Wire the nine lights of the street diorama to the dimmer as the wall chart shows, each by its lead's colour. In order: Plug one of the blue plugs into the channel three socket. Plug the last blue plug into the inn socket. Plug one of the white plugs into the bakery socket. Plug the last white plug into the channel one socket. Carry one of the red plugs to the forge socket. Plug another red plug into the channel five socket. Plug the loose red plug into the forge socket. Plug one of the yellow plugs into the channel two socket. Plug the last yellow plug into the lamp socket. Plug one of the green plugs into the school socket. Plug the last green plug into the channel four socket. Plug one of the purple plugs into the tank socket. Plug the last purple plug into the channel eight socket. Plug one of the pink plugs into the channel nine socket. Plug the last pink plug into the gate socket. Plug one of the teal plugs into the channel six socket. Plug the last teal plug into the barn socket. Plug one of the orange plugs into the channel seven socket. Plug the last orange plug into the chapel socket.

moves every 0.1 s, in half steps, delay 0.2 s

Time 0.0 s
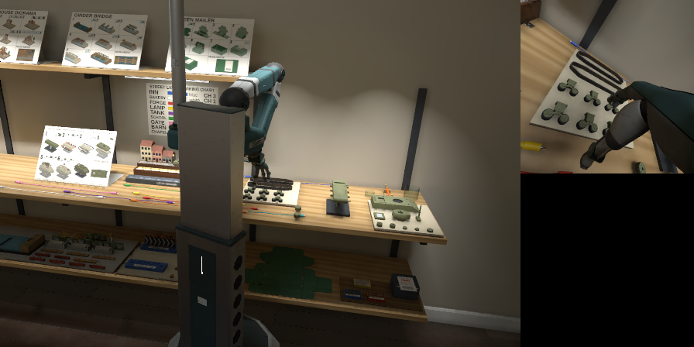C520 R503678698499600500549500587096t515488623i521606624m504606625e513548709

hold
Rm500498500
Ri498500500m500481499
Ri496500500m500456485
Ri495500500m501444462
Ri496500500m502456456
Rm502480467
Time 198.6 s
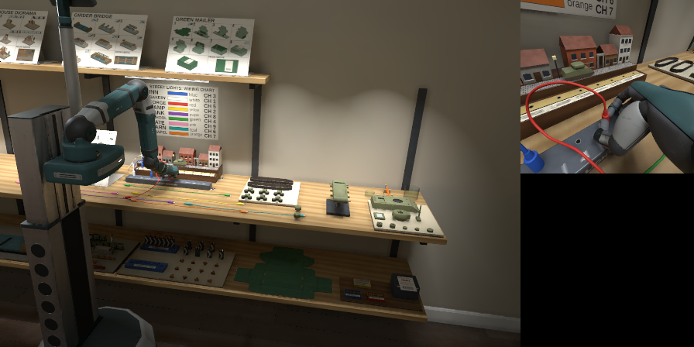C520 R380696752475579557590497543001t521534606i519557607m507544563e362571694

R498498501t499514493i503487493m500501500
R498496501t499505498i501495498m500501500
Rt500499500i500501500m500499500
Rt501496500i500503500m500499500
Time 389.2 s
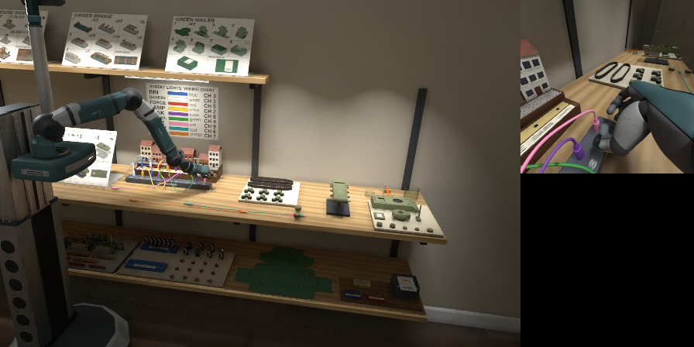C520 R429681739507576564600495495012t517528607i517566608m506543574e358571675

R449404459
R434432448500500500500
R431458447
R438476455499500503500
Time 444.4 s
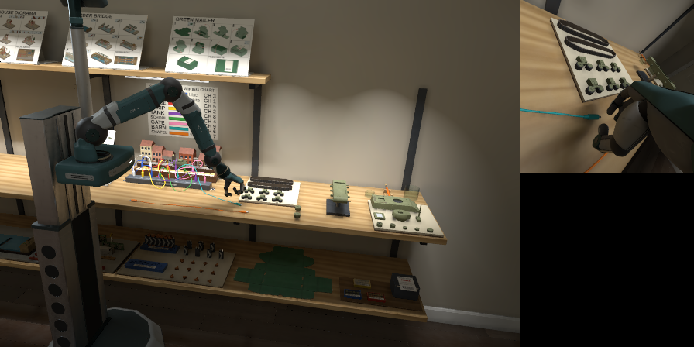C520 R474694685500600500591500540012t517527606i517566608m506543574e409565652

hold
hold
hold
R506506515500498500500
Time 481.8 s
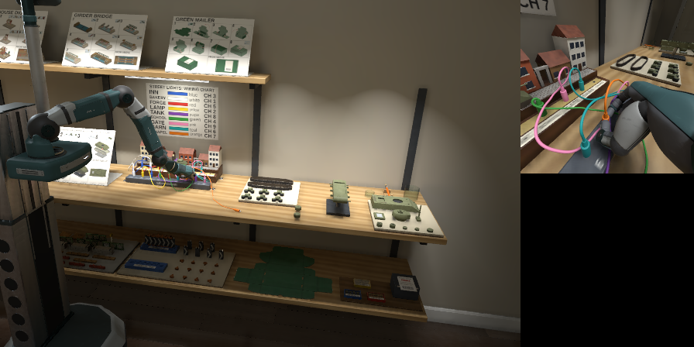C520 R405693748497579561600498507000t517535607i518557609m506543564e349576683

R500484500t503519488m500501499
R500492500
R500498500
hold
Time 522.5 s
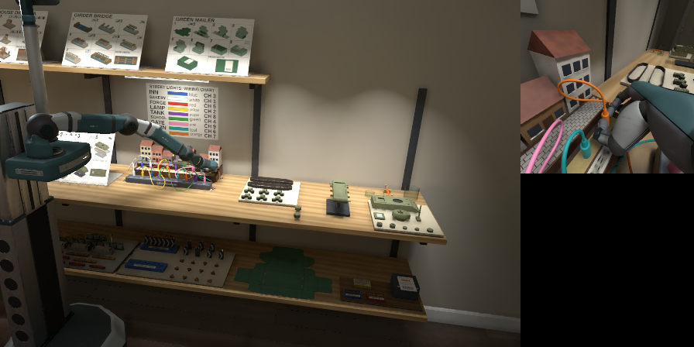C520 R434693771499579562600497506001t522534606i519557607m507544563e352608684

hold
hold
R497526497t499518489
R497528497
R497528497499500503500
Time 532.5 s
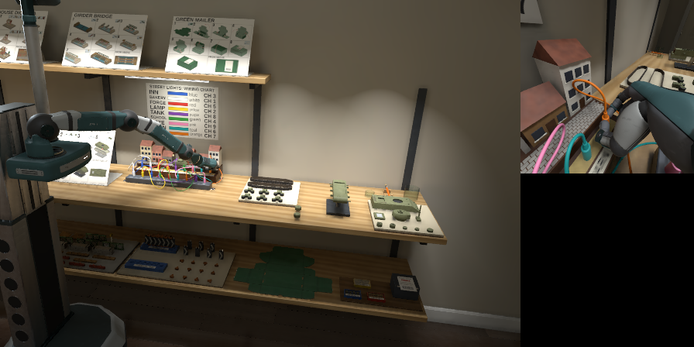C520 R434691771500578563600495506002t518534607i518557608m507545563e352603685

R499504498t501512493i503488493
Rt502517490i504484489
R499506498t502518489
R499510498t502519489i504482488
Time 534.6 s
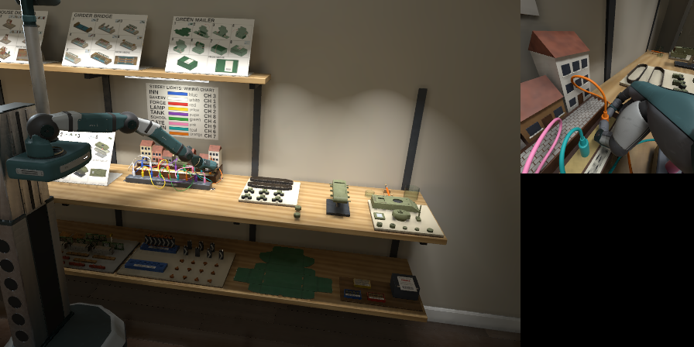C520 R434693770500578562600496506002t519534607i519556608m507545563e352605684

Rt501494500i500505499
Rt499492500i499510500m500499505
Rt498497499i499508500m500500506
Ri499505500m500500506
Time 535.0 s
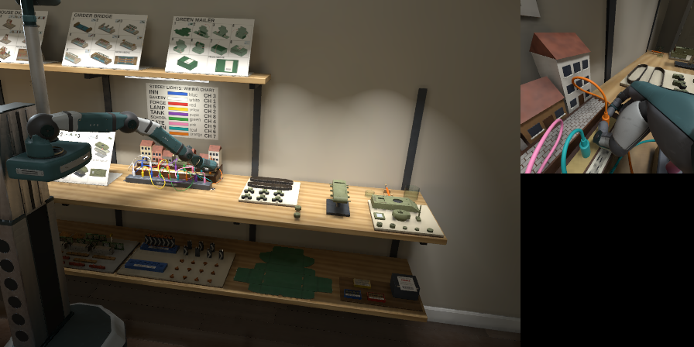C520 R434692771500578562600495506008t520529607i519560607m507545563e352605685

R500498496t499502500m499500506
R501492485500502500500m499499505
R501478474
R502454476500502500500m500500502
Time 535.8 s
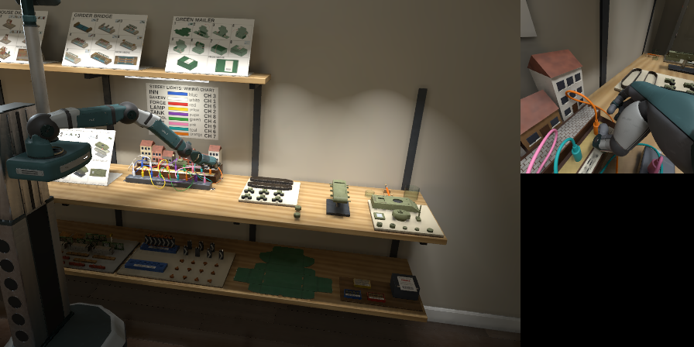C520 R434681766501578563600495505012t518528607i517566607m506544574e352587683

R448416451
R437440440500500500500
R438464442
R446480452499500503500
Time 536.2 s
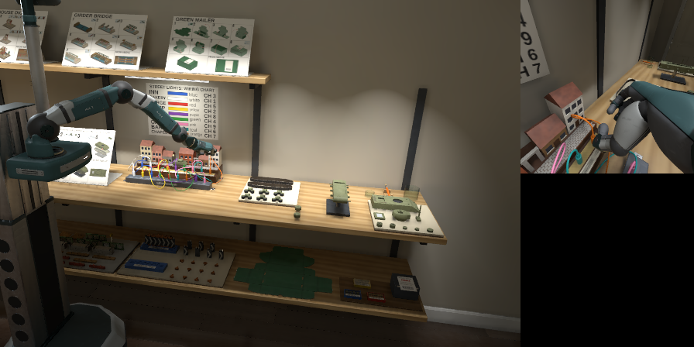C520 R427661758502578563600495504012t518528607i517566607m506544574e347563677

R457486465
R476492481
R492498495
hold
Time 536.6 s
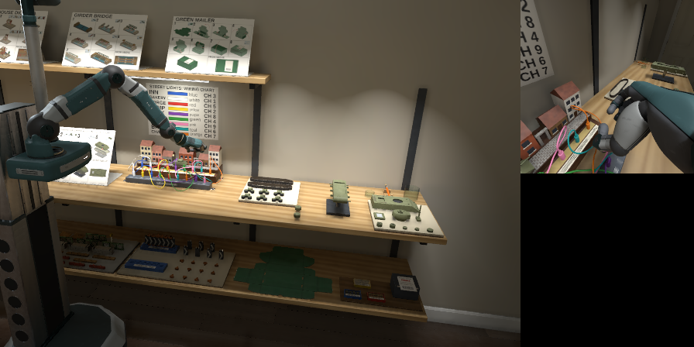C520 R416656748502578563600495504012t518528607i517566607m506544574e343553674

hold
R484490487500500500500t499493500i499506500
R467478470t498486505i498517508
R450466452t497483510i498517511
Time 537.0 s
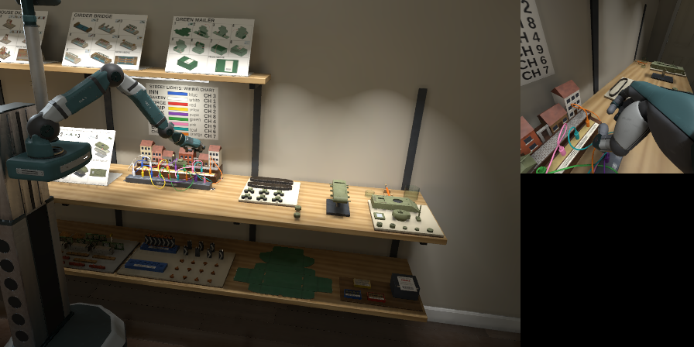C520 R416657748501578562600495504012t518528607i517567607m506544574e342552673

R440458443t497487509
R435456439i500505503
R435458441t500496502i500502501
R445464450501500502500t500498501
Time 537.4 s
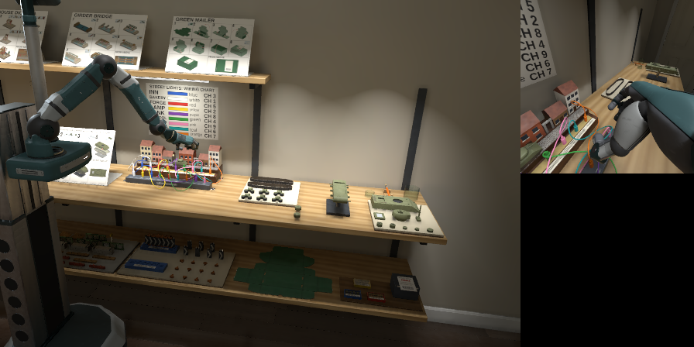C520 R405649737502578562600495503038t515511616i515584618m506544574e334539666

R456472463t501499501
R476486481
R492496495498500501500
hold
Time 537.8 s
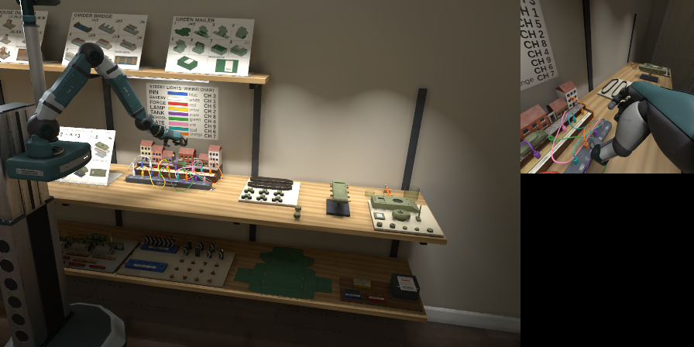C520 R395642728502578563600495503041t515508617i515586618m506544574e327531660

hold
R498500501500500500500
hold
hold
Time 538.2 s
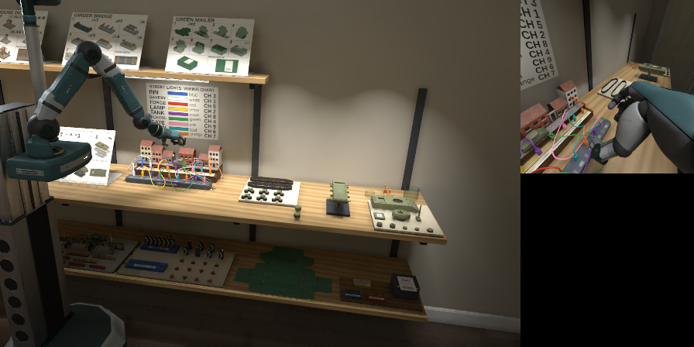C520 R394642727502578562600495503041t515508618i515586618m506544574e327531660

hold
hold
hold
hold
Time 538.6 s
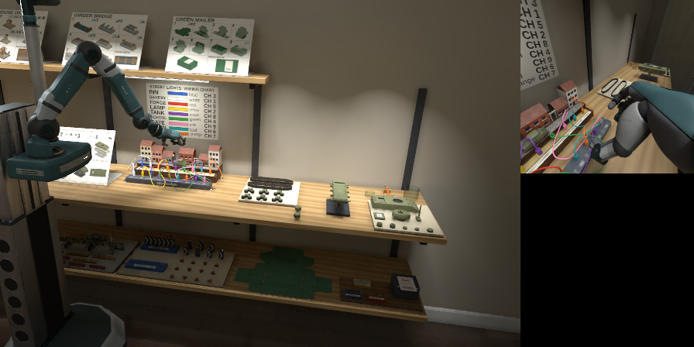C520 R394642728502578562600495503041t515508618i515586618m506544574e327531660

hold
hold
hold
hold
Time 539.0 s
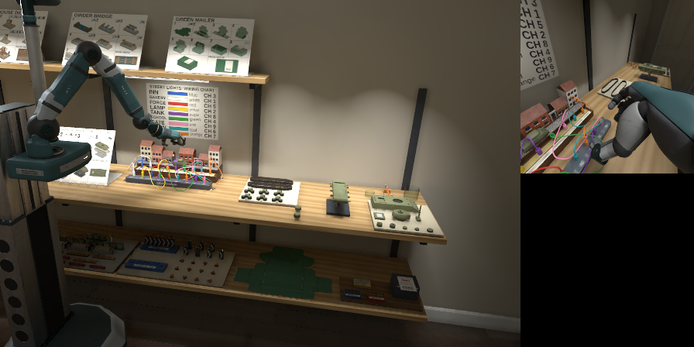C520 R394642728502578562600495503041t515508618i515586618m506544574e327531660

done
